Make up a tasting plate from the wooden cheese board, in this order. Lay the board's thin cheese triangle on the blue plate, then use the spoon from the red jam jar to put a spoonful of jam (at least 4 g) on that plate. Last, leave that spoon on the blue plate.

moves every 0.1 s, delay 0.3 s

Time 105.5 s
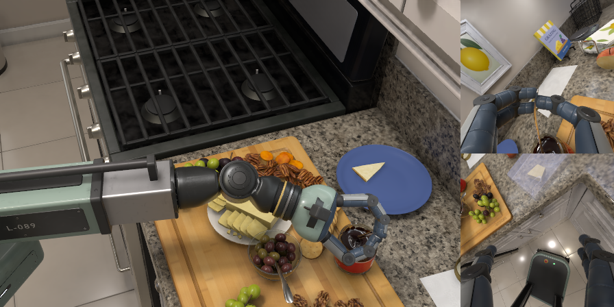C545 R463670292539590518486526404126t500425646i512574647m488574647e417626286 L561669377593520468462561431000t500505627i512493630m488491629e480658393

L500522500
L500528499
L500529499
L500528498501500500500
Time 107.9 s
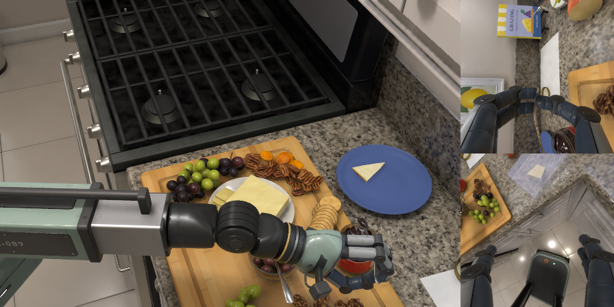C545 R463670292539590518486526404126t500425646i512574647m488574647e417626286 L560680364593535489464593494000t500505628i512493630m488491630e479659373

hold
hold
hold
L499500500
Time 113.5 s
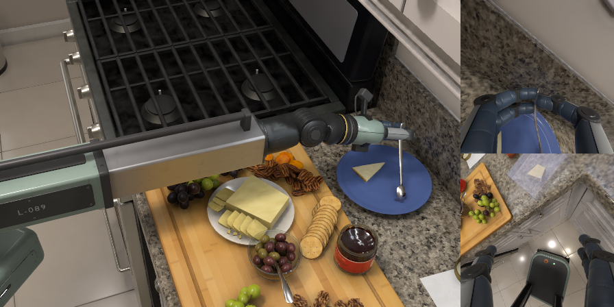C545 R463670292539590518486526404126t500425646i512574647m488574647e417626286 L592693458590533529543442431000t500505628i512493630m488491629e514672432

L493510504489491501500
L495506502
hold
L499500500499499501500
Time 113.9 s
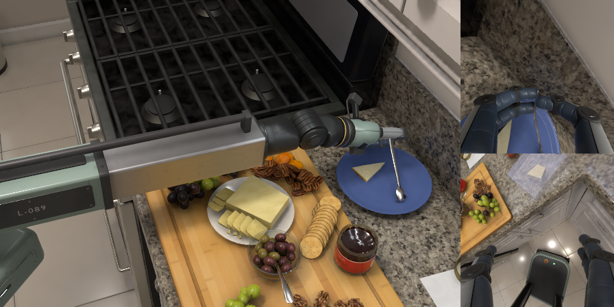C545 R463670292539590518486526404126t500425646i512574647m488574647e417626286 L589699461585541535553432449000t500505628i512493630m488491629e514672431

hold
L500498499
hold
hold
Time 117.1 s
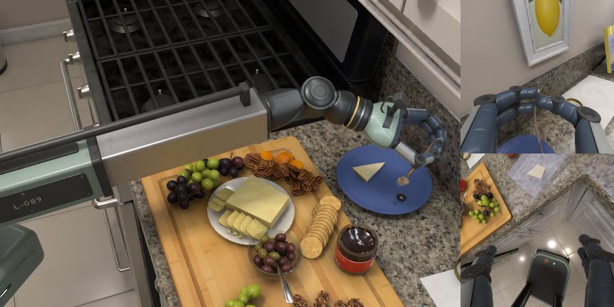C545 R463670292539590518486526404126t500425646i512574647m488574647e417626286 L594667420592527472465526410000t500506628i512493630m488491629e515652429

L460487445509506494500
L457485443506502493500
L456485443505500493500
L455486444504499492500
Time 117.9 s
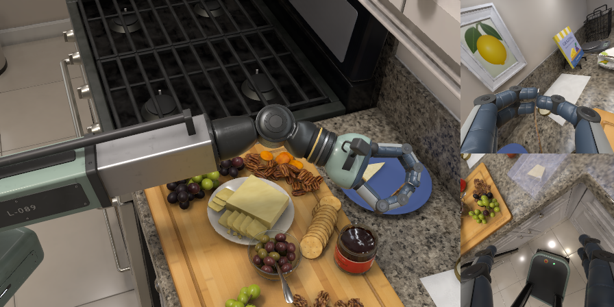C545 R463670292539590518486526404126t500425646i512574647m488574647e417626286 L570659387592522467460549422000t500506628i512493630m488491629e490649402

L490531486
L495531493
L498530497500501500500
L500529498501501500500
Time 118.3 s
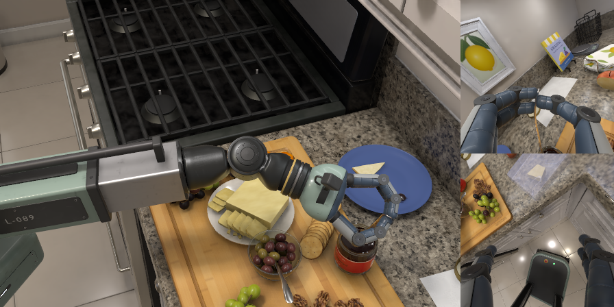C545 R463670292539590518486526404126t500425646i512574647m488574647e417626286 L563666377592519465460551424000t500506628i512493630m488491629e482656395

L500528498503501500500
L500523496508500500500
L499516493514500499500
L499512491519500499500
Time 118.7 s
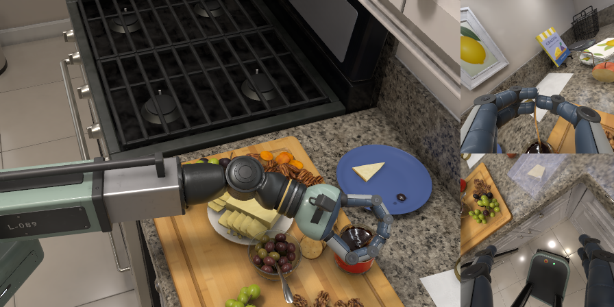C545 R463670292539590518486526404126t500425646i512574647m488574647e417626286 L562676376591520464459552425000t500506628i512493630m488491629e482664395

L499511490522500499500
L499510488524500499500
L499508486525500499500
L499504486525500499500
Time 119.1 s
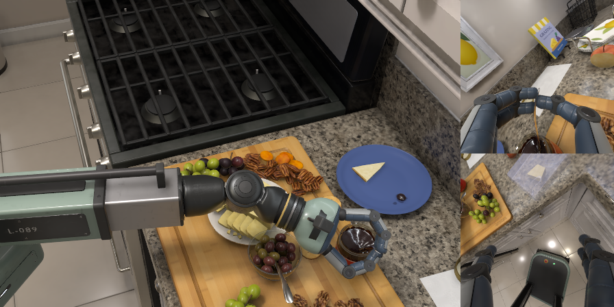C545 R463670292539590518486526404126t500425646i512574647m488574647e417626286 L562681374592525468460565435000t500506628i512494630m488491629e481666391

L499501485525500498500
L499500485524500498500
L499498485524500499500
L499494486523500499500
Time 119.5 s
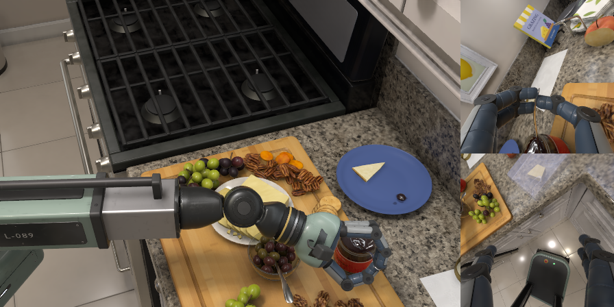C545 R463670292539590518486526404126t500425646i512574647m488574647e417626286 L562684370592531476461581456000t500506628i512494630m488491629e481665384

L500490487521500499500
L500488489517500499500
L500490492513499499500
L499493495
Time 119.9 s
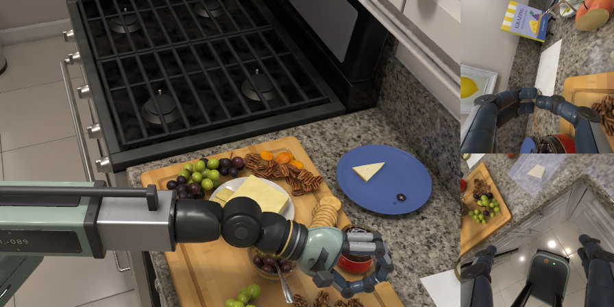C545 R463670292539590518486526404126t500425646i512574647m488574647e417626286 L561683365593534484463590479000t500506628i512494630m488491629e480662376

hold
hold
hold
hold
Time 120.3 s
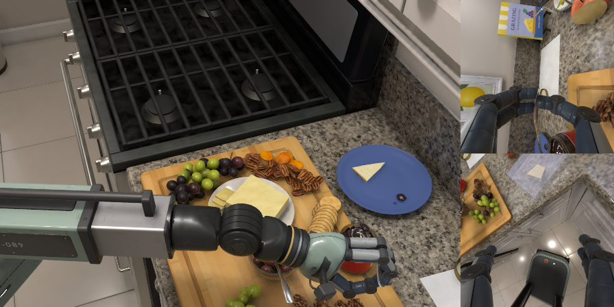C545 R463670292539590518486526404126t500425646i512574647m488574647e417626286 L561680363593535489464593489000t500506628i512494630m488491629e480660372

L500499500
hold
hold
hold
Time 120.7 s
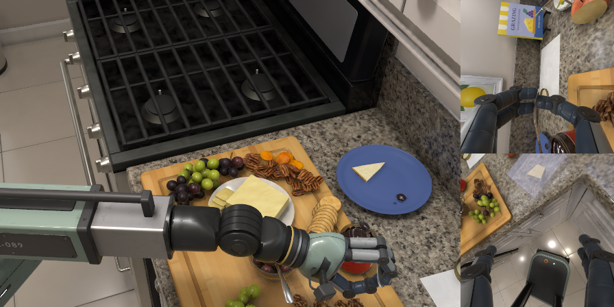C545 R463670292539590518486526404126t500425646i512574647m488574647e417626286 L561680363593535489464593489000t500506628i512494630m488491629e480660372

hold
L498500502501504501500
L496500505501508501500
L494499510501513501500
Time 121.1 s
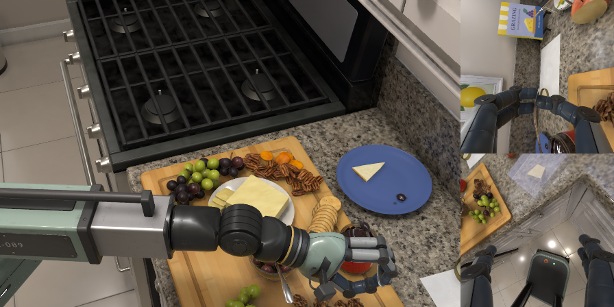C545 R463670292539590518486526404126t500425646i512574647m488574647e417626286 L561680363593535489464593489000t500506628i512494630m488491629e480660372

L491499514501518501500
L490497517501522501500
L489497519500524500500
L490496522500525500500
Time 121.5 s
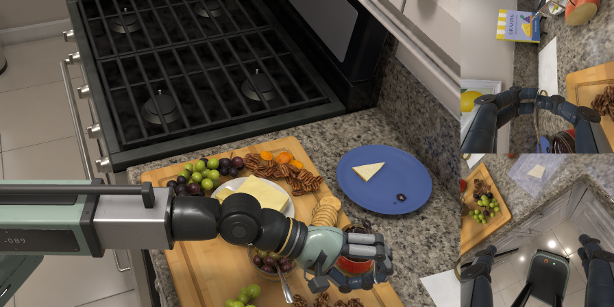C545 R463670292539590518486526404126t500425646i512574647m488574647e417626286 L560681366591537479461592494000t500506628i512494630m488491629e479659379

L494497526499524500500
L508498533496516502500
L525500539492505505500
L539503541489494507500
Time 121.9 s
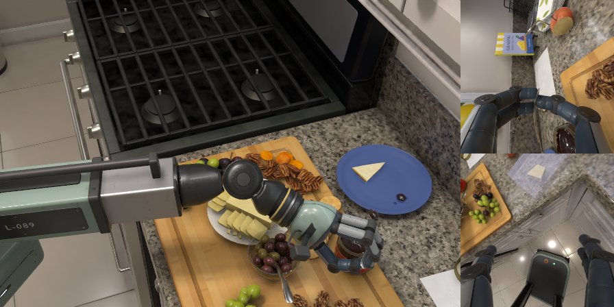C545 R463670292539590518486526404126t500425646i512574647m488574647e417626286 L556680373580537453461592506000t500506628i512494630m488491629e482659396

L546505540488486508500
L549506538488482508500
L549506538488480508500
L549506539488480508500
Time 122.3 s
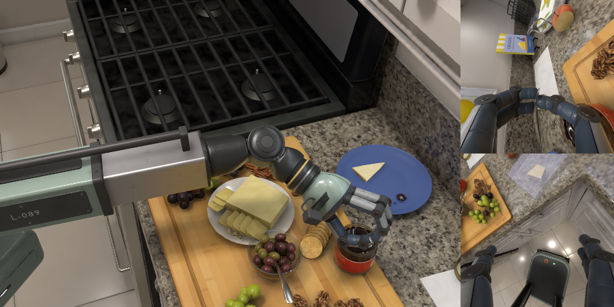C545 R463670292539590518486526404126t500425646i512574647m488574647e417626286 L567681385579538452455589496000t500506628i512494630m488491629e494659409

L547505539487480507500
L540501536485481505500
L532497531483482503500
L523493526481484501500
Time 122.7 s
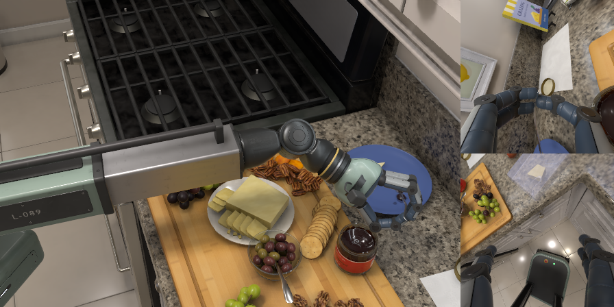C545 R463670292539590518486526404126t500425646i512574647m488574647e417626286 L583683398585540464450582473000t500506628i512494630m488491629e507660413

L517491523480485500500
L513490523479486499500
L511490523479487499500
L510491525479487498500
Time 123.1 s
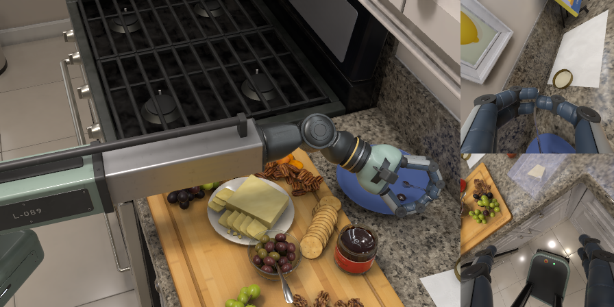C545 R463670292539590518486526404126t500425646i512574647m488574647e417626286 L593682408589536473455573448000t500506628i512494630m488491629e514661418

L510493525479487498500
L509494526479486498500
L509495527479486499500
L507496527480486499500
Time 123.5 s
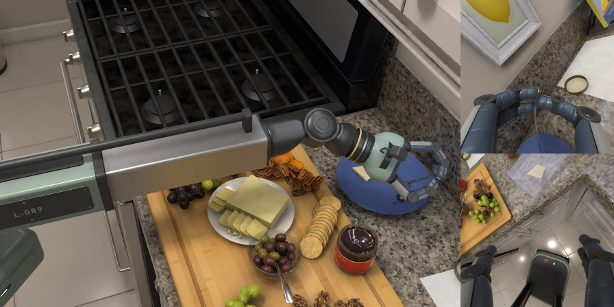C545 R463670292539590518486526404126t500425646i512574647m488574647e417626286 L596679416593529479465558426000t500506628i512494630m488491629e515662422

L506497528480487499500
L504497527480486499500
L503498526480486499500
L501499524480485499500
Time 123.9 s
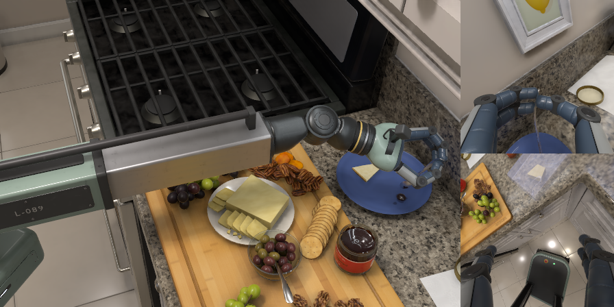C545 R463670292539590518486526404126t500425646i512574647m488574647e417626286 L599678425596524487478538410000t500506628i512494630m488491629e517664425

L500500523480485499500
L498501523480485499500
L498502523480486499500
L497504523480486499500
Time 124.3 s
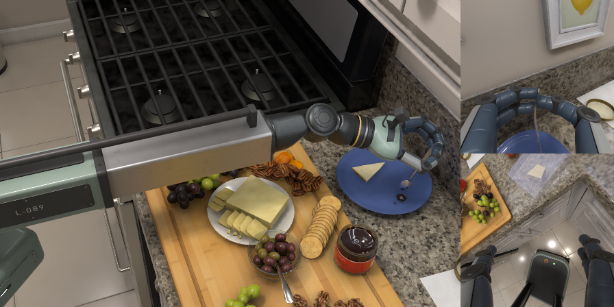C545 R463670292539590518486526404126t500425646i512574647m488574647e417626286 L600678434598522498494516402000t500506628i512494630m488491629e517665427

L496505523480486499500t500492496i500511492m500508496
L494506523480485499500
L493507522479485499500
L493509522479485500500
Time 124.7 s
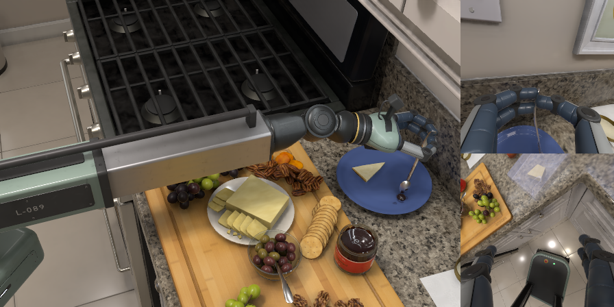C545 R463670292539590518486526404126t500425646i512574647m488574647e417626286 L600680442597522508510494401000t500506628i512494630m488491629e517666428

L493510521479485500500
L492512520480485500500
L491514519480486500500
L490516517479486500500
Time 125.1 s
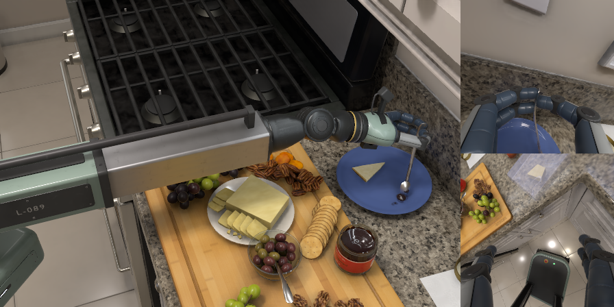C545 R463670292539590518486526404126t500425646i512574647m488574647e417626286 L598683449595525519526471408000t500506628i512494630m488491630e516667429

L490517516479486500500
L490518515479485500500
L489519514479485501500
L489520512480486501500
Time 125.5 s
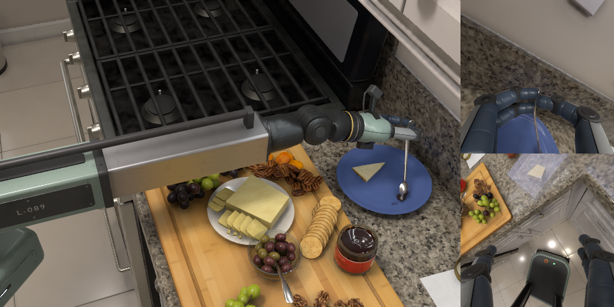C545 R463670292539590518486526404126t500425646i512574647m488574647e417626286 L595688456591530527540451422000t500506628i512494629m488491630e515669430

L489519510481487501500
L490515507485489500500
L493511505489492500500
L496506502493495500500
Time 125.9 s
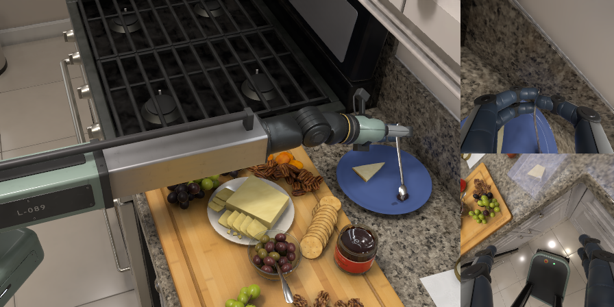C545 R463670292539590518486526404126t500425646i512574647m488574647e417626286 L591695460586538534551436442000t500506628i512494629m488491630e515671431

L498502501
hold
hold
hold
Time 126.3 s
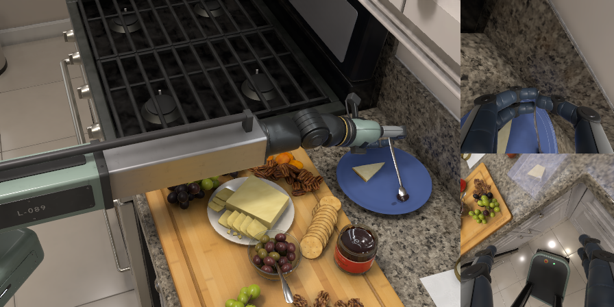C545 R463670292539590518486526404126t500425646i512574647m488574647e417626286 L589698462583542536555431453000t500506628i512494630m488491630e515671431

hold
hold
L500498499
hold
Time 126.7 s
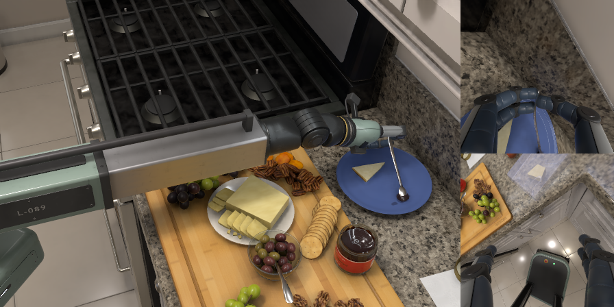C545 R463670292539590518486526404126t500425646i512574647m488574647e417626286 L589698462583542536555431454000t500506628i512494629m488491630e515671431

hold
L501494498503502500500
L503490496506505499500
L506484493510509499500
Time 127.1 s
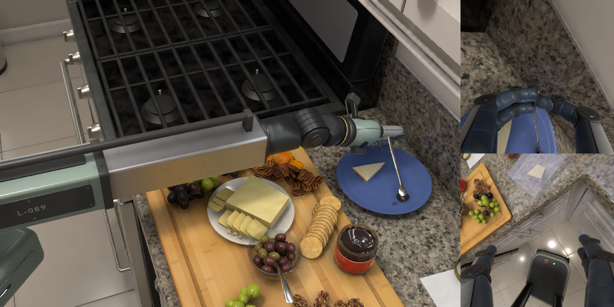C545 R463670292539590518486526404126t500425646i512574647m488574647e417626286 L589698462583542536555431454000t500506628i512494629m488491630e515671431

L508480491514512499500
L509476489517514498500i500510493m500509494
L509474487518515498500
L509473485519515498500
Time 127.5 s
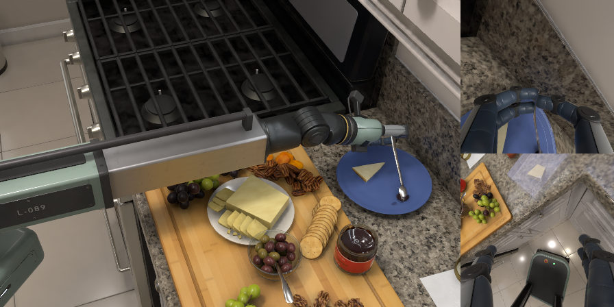C545 R463670292539590518486526404126t500425646i512574647m488574647e417626286 L591694460586538533550435443000t500506628i512494629m488491630e515670431

L509474483519516498500
L509474481519516498500
L508475480519516498500
L506476478519517498500
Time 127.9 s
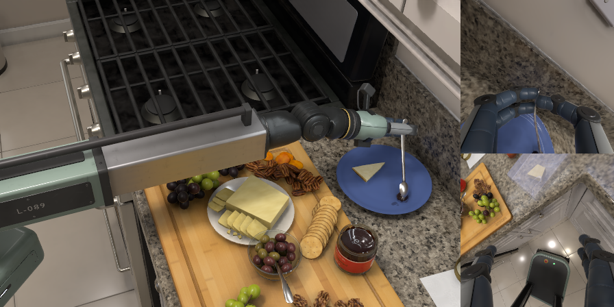C545 R463670292539590518486526404126t500425646i512574647m488574647e417626286 L594686455592531525538448423000t500506628i512494629m488491630e515667432

L505478477519517498500
L504479475519517498500
L503480474518517499500
L502482473518518499500
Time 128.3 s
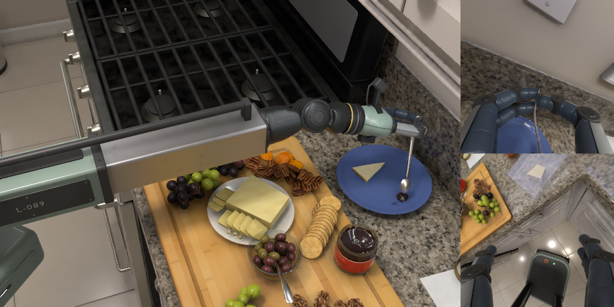C545 R463670292539590518486526404126t500425646i512574647m488574647e417626286 L597679448596525513521465409000t500506628i512494629m488491630e514664432

L501483472518518499500
L500485472518518499500
L499485471518517499500
L497486471518517499500
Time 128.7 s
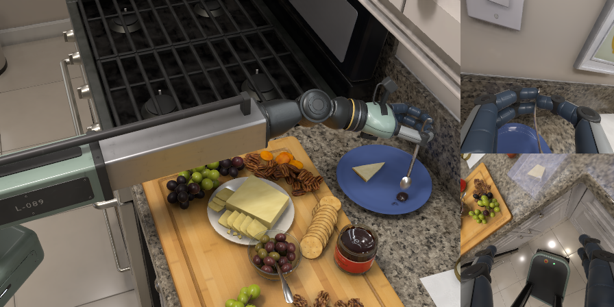C545 R463670292539590518486526404126t500425646i512574647m488574647e417626286 L598673439598522499502485401000t500506628i512494629m488491630e514660431

L496487470518517499500
L495489470518518499500
L494491470518518499500
L493492471518517499500
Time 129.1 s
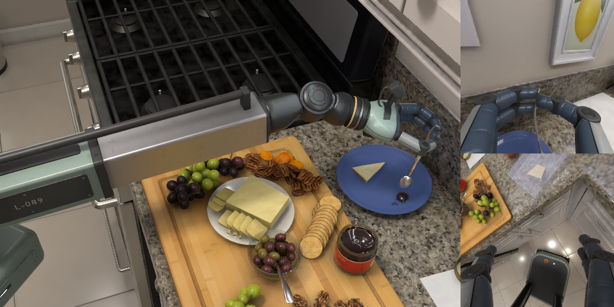C545 R463670292539590518486526404126t500425646i512574647m488574647e417626286 L597669430596523485483505402000t500506628i512494629m488491630e514656431

L491492470518517499500
L484491464518516499500
L476490457517514498500
L466488450513509496500
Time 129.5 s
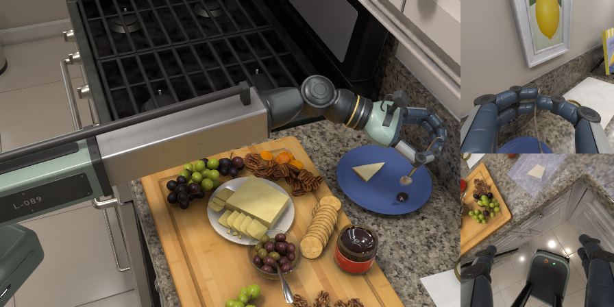C545 R463670292539590518486526404126t500425646i512574647m488574647e417626286 L595666420592526471465525410000t500506628i512494629m488491630e515652429

L460487446509505494500
L456486444505502494500
L454486444503500493500
L454486444502499493500
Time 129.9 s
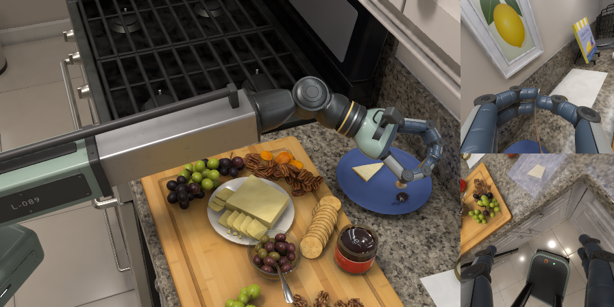C545 R463670292539590518486526404126t500425646i512574647m488574647e417626286 L585663405589528465456541420000t500506628i512494629m488491630e507649419

L455489445502499493500
L462501453501500495500
L470515463501502497500
L481526476
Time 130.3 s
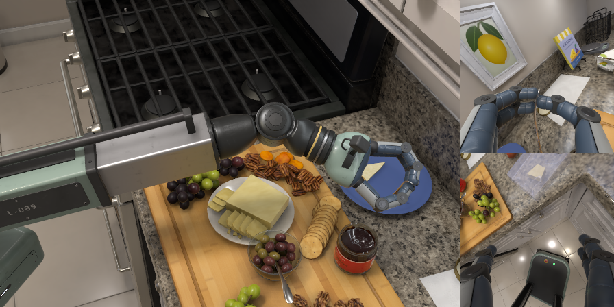C545 R463670292539590518486526404126t500425646i512574647m488574647e417626286 L570659387591522466460547421000t500506628i512494629m488491630e490649403

L490531486
L496531494500502500500
L498531497
L499529498
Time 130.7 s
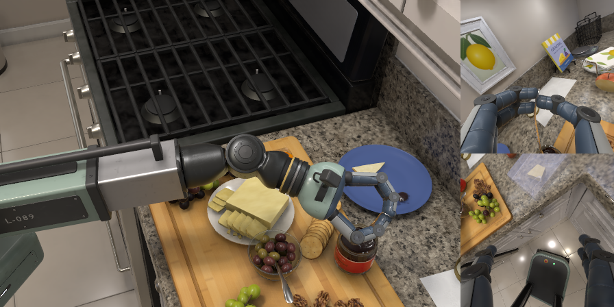C545 R463670292539590518486526404126t500425646i512574647m488574647e417626286 L562665377592519465460548422000t500506628i512494629m488491630e481655395

L499528498502500500500
L500522496507500500500
L500517493514500499500
L499513490519500499500
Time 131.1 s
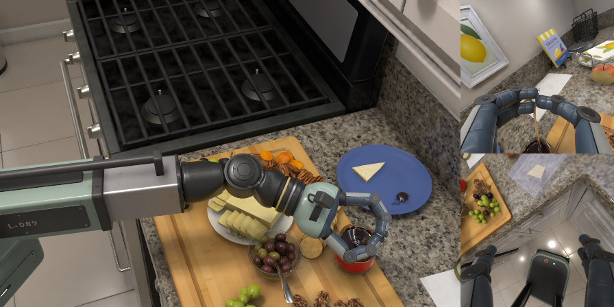C545 R463670292539590518486526404126t500425646i512574647m488574647e417626286 L561675376591519464459549423000t500506628i512494629m488491630e481664395

L499512489523500499500
L499510488524500499500
L499508487525500499500
L499504485525500499500
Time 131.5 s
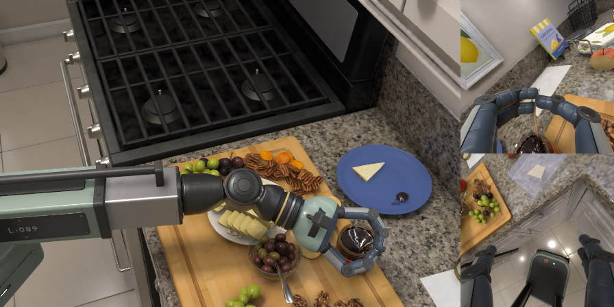C545 R463670292539590518486526404126t500425646i512574647m488574647e417626286 L561681374591525468460562433000t500506628i512494629m488491629e481666391

L499501484525500499500
L499499484524500498500
L499498485524500498500
L499494486523500498500
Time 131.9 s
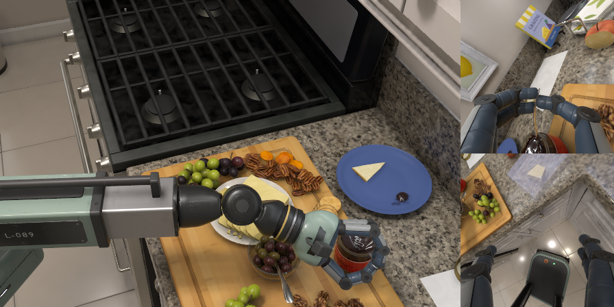C545 R463670292539590518486526404126t500425646i512574647m488574647e417626286 L561683370592531476461579454000t500506628i512494629m488491629e480664384

L499490487521500499500i500509494m500509494
L499488489517500499500
L500490492513499499500
L500493495508499499500
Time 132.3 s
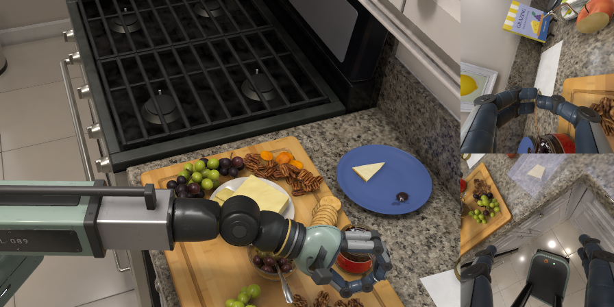C545 R463670292539590518486526404126t500425646i512574647m488574647e417626286 L561682365593535485463590478000t500506628i512494630m488491629e479662376

hold
hold
hold
hold
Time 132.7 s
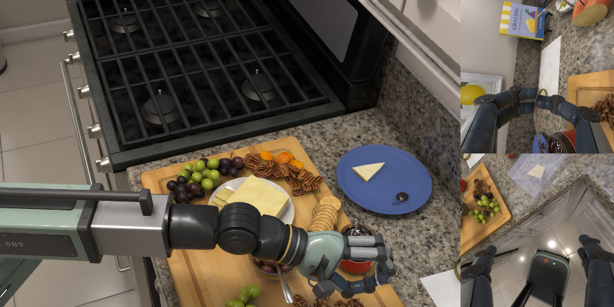C545 R463670292539590518486526404126t500425646i512574647m488574647e417626286 L561680363593535489464592486000t500506628i512494630m488491629e479660372

hold
hold
hold
L500500499
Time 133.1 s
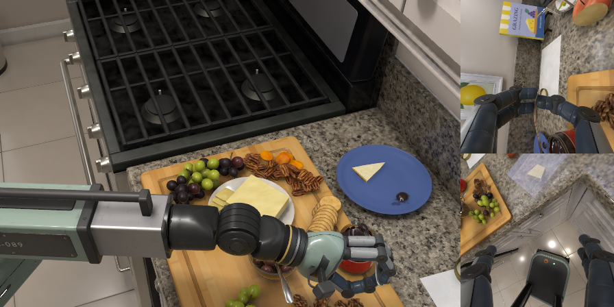C545 R463670292539590518486526404126t500425646i512574647m488574647e417626286 L561680363593535489464592486000t500506628i512494630m488491629e479660372

hold
hold
L499500500
hold
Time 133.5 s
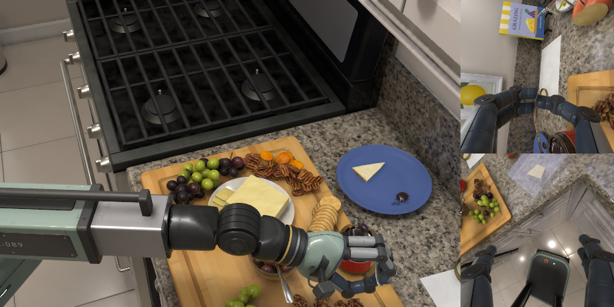C545 R463670292539590518486526404126t500425646i512574647m488574647e417626286 L561680363593535489464592486000t500506628i512494630m488491629e479660372

hold
L499499502501504501500
L497499505501507501500
L495499510501513501500
